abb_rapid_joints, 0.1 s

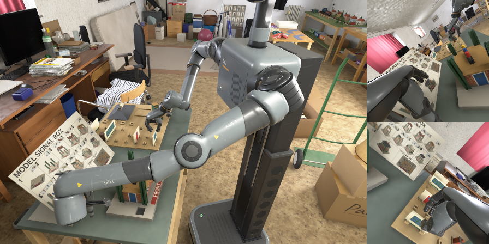R joints 0 79 -57 128 -5 -58 104, 400 -301 108, 1 0 -100, 94 -35 1, 20, tips 17 29 124, 25 65 125, 6 65 125, -13 40 66. L joints 59 20 -24 27 92 -74 -88, 683 126 155, 3 -27 -96, -13 95 -27, 96, tips 17 13 122, 29 -106 123, 6 -107 125, -18 -107 121. Torso joints 782. Base. Camera 475 682 829, -20 -80 -57, -97 23 1
T_ROB_R: MoveAbsJ [0.2,79.4,-57.0,127.6,-4.9,-58.4,104.4], vmax, fine, tool0;
T_ROB_R: g_MoveTo 19.6;
T_ROB_R: Set_thumb [17.1,28.9,123.5];
T_ROB_R: Set_index [25.1,64.7,125.0];
T_ROB_R: Set_middle [5.6,65.3,124.5];
T_ROB_R: Set_ring [-13.1,40.0,66.4];
T_ROB_L: MoveAbsJ [58.8,20.0,-23.8,27.3,92.4,-74.3,-88.4], vmax, fine, tool0;
T_ROB_L: g_MoveTo 96.0;
T_ROB_L: Set_thumb [16.9,12.7,121.9];
T_ROB_L: Set_index [29.1,-106.0,123.5];
T_ROB_L: Set_middle [5.6,-106.9,124.6];
T_ROB_L: Set_ring [-18.0,-107.0,121.0];
Set_torso [782.1];
Set_base [0.0,0.0,0.0];

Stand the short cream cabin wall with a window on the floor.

T_ROB_R: MoveAbsJ [-0.7,80.0,-56.7,126.9,-5.8,-57.1,105.2], vmax, fine, tool0;
T_ROB_R: g_MoveTo 19.8;
T_ROB_R: Set_thumb [17.2,28.9,123.5];
T_ROB_R: Set_index [25.2,64.7,125.0];
T_ROB_R: Set_middle [5.6,65.2,124.5];
T_ROB_R: Set_ring [-13.2,39.9,66.5];
T_ROB_L: MoveAbsJ [58.7,20.0,-23.8,27.4,92.4,-74.3,-88.3], vmax, fine, tool0;
Set_base [0.0,-0.1,0.0];
